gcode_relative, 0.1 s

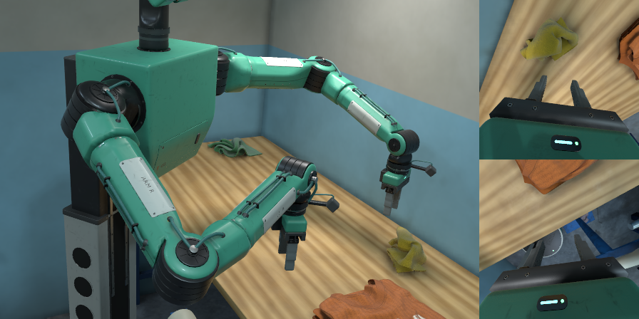R 461 -52 1019, 0 -1 -100, 55 -84 1, 62. L 615 440 977, 0 -1 -100, -17 -99 1, 50. Base. Camera 798 -1107 1696, -38 85 -37, 90 43 6

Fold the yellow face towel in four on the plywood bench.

T2 G91 G1 X1.6 Y6.0 Z-3.6 A0.2 B0.0 C4.0 S49.7
